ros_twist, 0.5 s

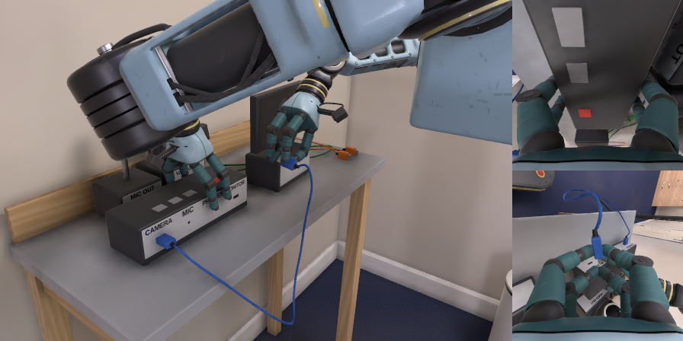R 395 -66 124, 0 71 -71, 1 71 71, 5, tips 18 -10 129, 19 11 130, -19 6 130, -19 -4 130. L 509 41 60, -1 -21 -98, 100 -1 0, 97, tips 19 60 131, 19 -54 131, -19 -54 131, -19 59 131. Base. Camera -16 545 417, 56 -73 -40, -79 -61 0

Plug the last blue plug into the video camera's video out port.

right_twist: {linear: {x: 0.000, y: 0.000, z: 0.000}, angular: {x: 0.00, y: 0.00, z: 0.00}}
right_gripper: {position: 0.000}
right_thumb: {thumb_x: 0.000, thumb_y: 0.000, thumb_z: 0.000}
right_index: {index_x: -0.002, index_y: -0.002, index_z: -0.002}
right_middle: {middle_x: 0.000, middle_y: 0.000, middle_z: 0.000}
right_ring: {ring_x: 0.000, ring_y: 0.000, ring_z: 0.000}
left_twist: {linear: {x: 0.000, y: 0.000, z: 0.000}, angular: {x: 0.00, y: 0.00, z: 0.00}}
left_gripper: {position: 0.075}
left_thumb: {thumb_x: 0.000, thumb_y: -0.067, thumb_z: 0.002}
left_index: {index_x: 0.000, index_y: 0.092, index_z: -0.014}
left_middle: {middle_x: 0.000, middle_y: 0.092, middle_z: -0.012}
left_ring: {ring_x: 0.000, ring_y: -0.097, ring_z: -0.004}
cmd_vel: {linear: {x: 0.000, y: 0.000}, angular: {z: 0.000}}
